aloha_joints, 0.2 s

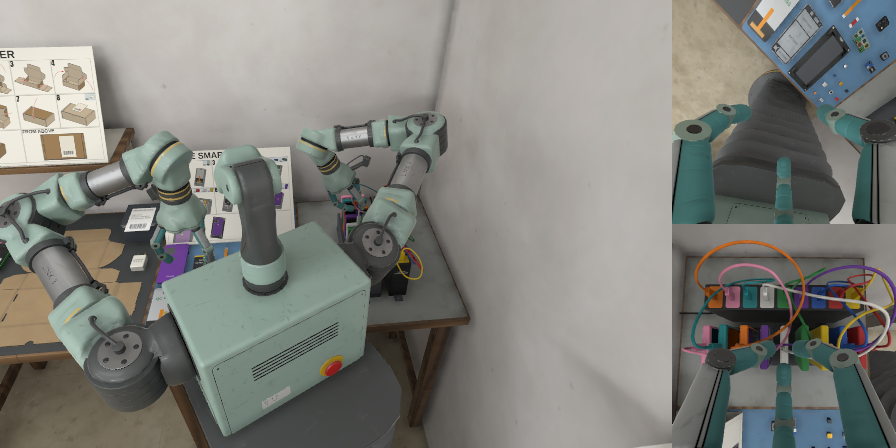R joints 115 61 -121 115 -140 135 57, 376 -439 227, -23 -44 -87, -58 78 -25, 22, tips 0 -19 146, 17 10 146, -17 9 146. L joints 96 16 -63 125 -122 140 18, 318 41 339, 0 0 -100, 74 -67 0, 81, tips 0 48 146, 42 -24 146, -42 -25 147. Torso joints 419. Base. Camera -401 162 1002, 62 -43 -66, -55 -83 2
[1.678, 0.277, -1.101, 2.187, -2.134, 2.449, 0.318, 0.57, 0.000, 0.048, 0.146, 0.042, -0.024, 0.146, -0.042, -0.025, 0.147, 2.002, 1.061, -2.107, 2.012, -2.442, 2.357, 0.989, 0.16, 0.000, -0.019, 0.146, 0.017, 0.010, 0.146, -0.017, 0.009, 0.146, 0.419, 0.000, 0.000, 0.000]

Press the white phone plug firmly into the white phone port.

[1.678, 0.277, -1.101, 2.187, -2.134, 2.449, 0.318, 0.57, 0.000, 0.049, 0.146, 0.042, -0.024, 0.147, -0.042, -0.024, 0.147, 2.037, 1.058, -2.116, 2.010, -2.437, 2.382, 0.964, 0.16, 0.000, -0.019, 0.147, 0.017, 0.010, 0.147, -0.016, 0.009, 0.147, 0.419, 0.000, 0.000, 0.000]
